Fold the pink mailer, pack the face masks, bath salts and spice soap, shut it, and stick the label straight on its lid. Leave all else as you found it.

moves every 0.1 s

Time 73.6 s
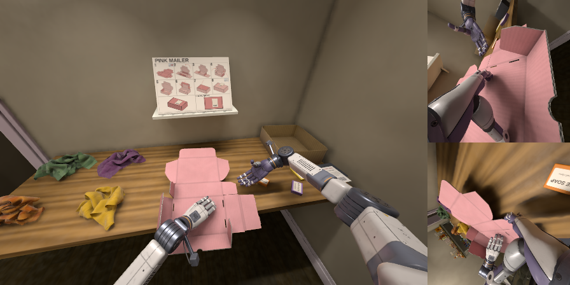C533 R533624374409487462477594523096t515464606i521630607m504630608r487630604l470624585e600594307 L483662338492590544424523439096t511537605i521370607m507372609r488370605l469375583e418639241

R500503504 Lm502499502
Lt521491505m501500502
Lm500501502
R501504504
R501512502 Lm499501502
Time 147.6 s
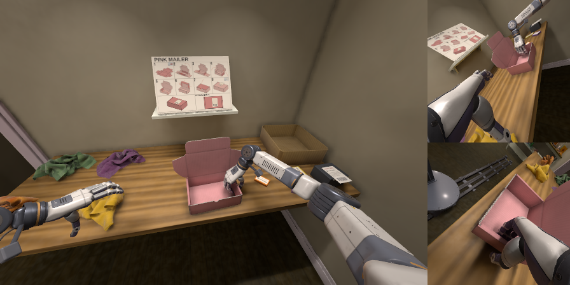C534 R527653371518598505405519475035t515522624i521572626m504572625r488573621l472575609e586597312 L403619318522594527439534428096t515536606i521371607m504370608r488369604l469375584e384620219

R504496501498501507500t500473501i500528500m500522502r500525501l500522497
R504498500498501507500t500469497i500528497m500532498r500527499l499526490
R504500500498501508500t500469492i500532489m500538488r500534490l499530481
R505501500498501508500t501471485i500531482m500532484r500534482l498526480
R507503501498502507500t499478486r500525485
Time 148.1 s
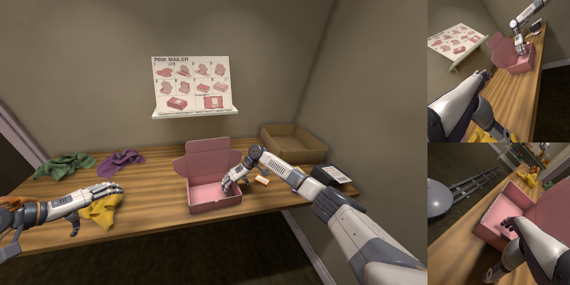C534 R528652372505600501403505476096t515477618i521618616m504620616r488618614l471616593e588598310 L403619318522594527439534428096t515536606i521371607m504370608r488369604l469375584e383620219

R510507502499502506500t499487489i500512491m500510492
R512512502t500495494r500504497l499504495
R513515503t501498497l499503496
R508517502
R503518501
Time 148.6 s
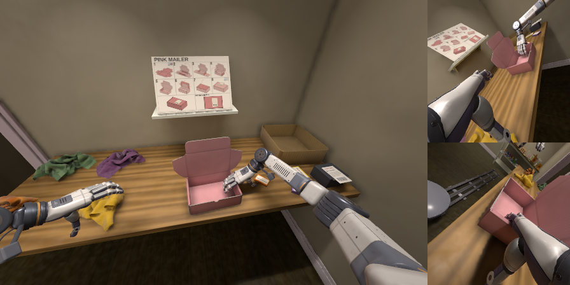C534 R533658373500600500403500478096t515464606i521630607m503630608r488631605l470623586e589601308 L403619318522594527439534428096t515536606i521371607m504370608r488369604l469375584e383620219

R500518500l500501498
R501519499
R502522499499500499500e494504502
R502527499e493504502
R504527499l499503497
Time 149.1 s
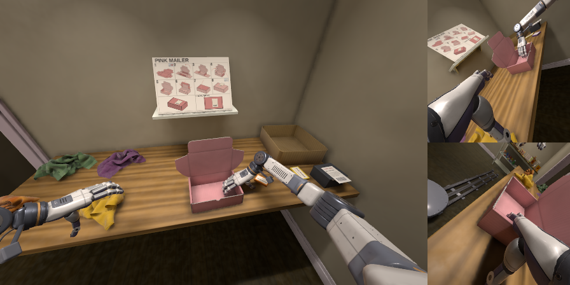C533 R532661375497600502403498477096t515464606i521630607m503630608r488631605l470622587e587602310 L403619319522594527439535428096t515536606i521371607m504370608r488369604l469375584e384620221

hold
Rl499503496
Rl499503496
hold
hold
hold
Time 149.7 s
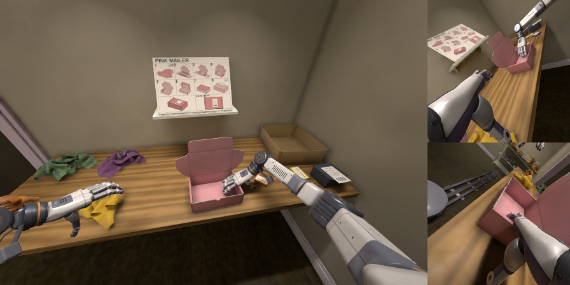C533 R532661375496600502403497477096t515464606i521630607m503630608r488631605l468627580e587602311 L403619319522594527439535428096t515536606i521371607m504370608r488369604l469375584e384620221

R502504498t500507507i500488510m501490509r500489509l501499502
R500482499t500512510i500487510m501488510r500488510l501498503
R498461501i500490507m500488509r500488509
R499447500500502499500t500508505i500495503m500494504
R503451498500509500500t500501501i500497501m500500499
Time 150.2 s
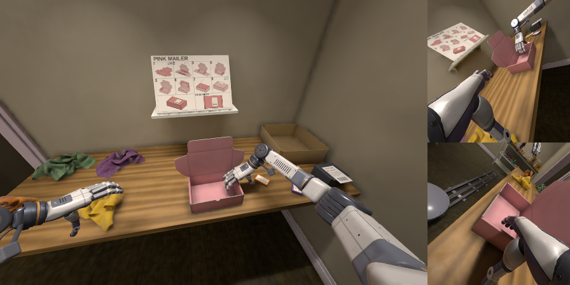C534 R532648373500600500402500478096t515476616i521617617m504617619r488617615l469625583e591597309 L403618318522594526439534428096t515536606i521371607m504370608r488369604l469375584e383620219

R508464498500516500500t500503501i500493503m500498500l500499501
R510476501500519500500t500497498i500500501m500499501l502491510
R510484501499520500500t500499500l502490510e523492488
R509488500499520500500t500502501i500502499m500501500l502491509
R509489499500519500500t500512505i500494502m500497501
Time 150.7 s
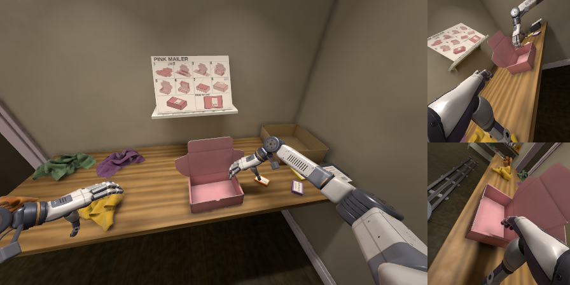C534 R537635373500600499401500514096t515477617i521615619m504616619r488617616l472615594e604592303 L403618318522594527439534428096t515536606i521371607m504370608r488369604l469375584e383620219

R508490499500519500500t500501500i500500499m500501500
R509491500500519500500t500498499i500502499m500501500
R509491501500519500500t501495498
R509491500500518500500t500498500
R505494499500512500500
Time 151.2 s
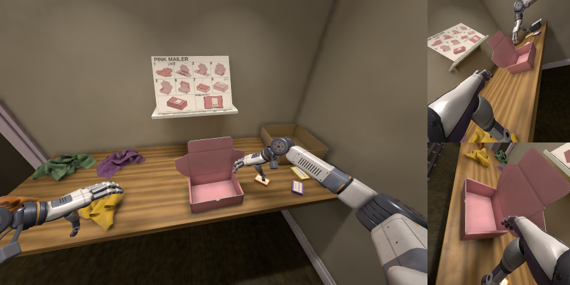C534 R541630373500600500410500543096t516478617i521616618m504617619r488617616l472614595e610590298 L403618318522594527439534428096t515536606i521371607m504370608r488369604l469375584e383620219

hold
hold
R500501501
hold
B500496500
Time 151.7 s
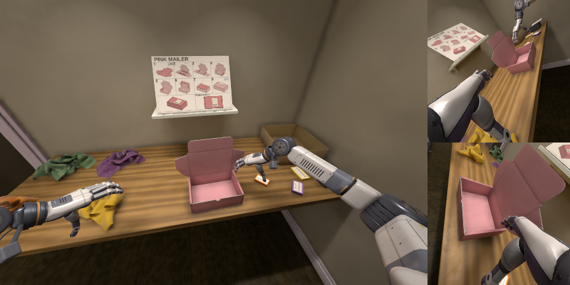C534 R542630373500600500411500546096t515477618i521616618m504617619r488617616l472614595e611590298 L403618318522594527439534428096t515536606i521371607m504370608r488369604l469375584e383620219

B500484500
B500468500
B500453500
B500445499
B500444499
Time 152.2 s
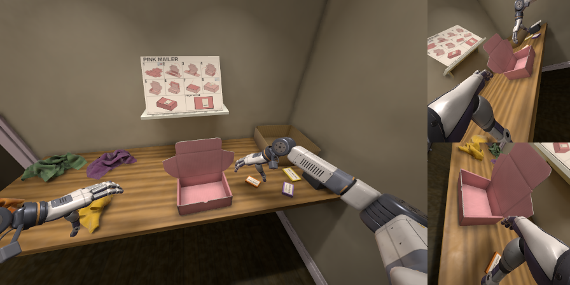C534 R542630373500600500411500546096t515477618i521616618m504617619r488617616l472614595e611590298 L403618318522594527439534428096t515536606i521371607m504370608r488369604l469375584e383620219

B500450500
B500462500
B500477500
hold
hold
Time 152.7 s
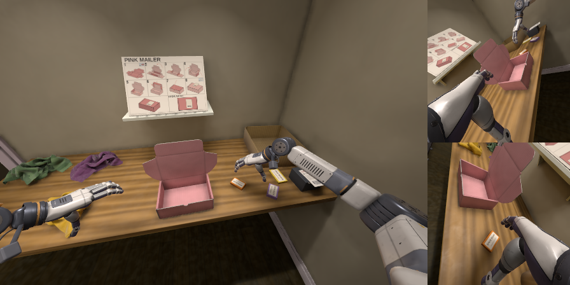C534 R541630373499600500411500546096t515477618i521616618m504617619r488617616l472614595e610590298 L402618318521594526439534428096t515536606i521371607m504370608r488369604l469375584e382620219

hold
hold
hold
hold
hold
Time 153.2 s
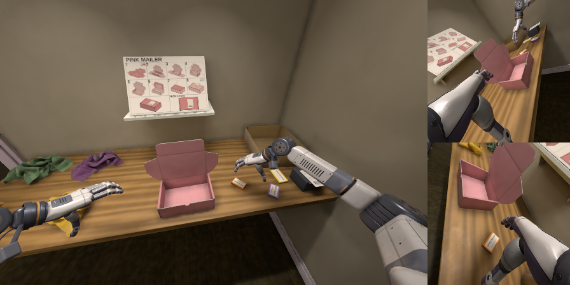C534 R541630373500600500411500546096t515477618i521616618m504617619r488617616l472614595e610590298 L403618318521594527439534428096t515536606i521371607m504370608r488369604l469375584e383620219

hold
hold
hold
R508501505500510500500t500504502i500496503m500495503r500496503l500496503
R515501509500521500500t500512506i500489507m500487506r500489506l500490508
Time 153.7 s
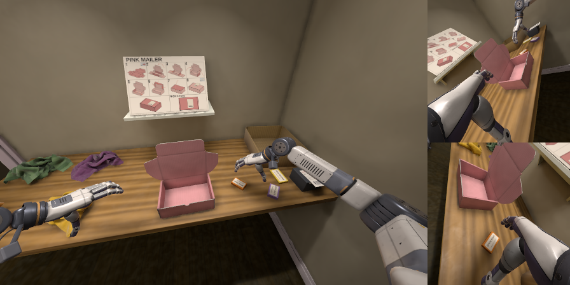C534 R544630374500600499416500554096t515479619i521614620m504614621r488615617l472611597e613590296 L403619318522594527439534428096t515536606i521371607m504370608r488369604l469375584e383620219

R519502511500527500500i500488506m500487505r500488505l500489508
R518502510500526500500t500513504i500487504m500488503r500488503l500490506
R518502511500526500500t500512502i500489502m500490501l501492504
R518501511500527500500m500494500r500494500l501494503
R519501512501527500500t500502500m500496500r500495500l500498501
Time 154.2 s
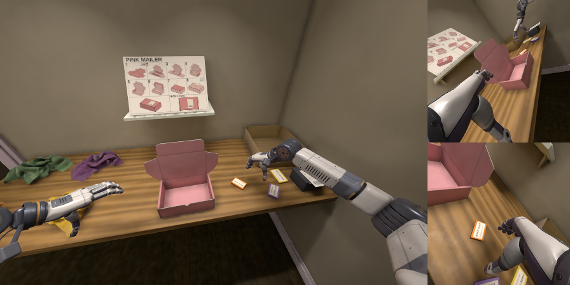C534 R552631379499600499446500584085t515497624i521597625m504597625r488600621l472598605e615589294 L403618318522594527439534428096t515536606i521371607m504370608r488369604l469375584e383620219

R518502511501526499500m500498500
R518502511500526499500t500501500i500499500
R518502511500526500500t500501500l500499501
R518501511500526500500l501498501
R518502511500527500500l500499501
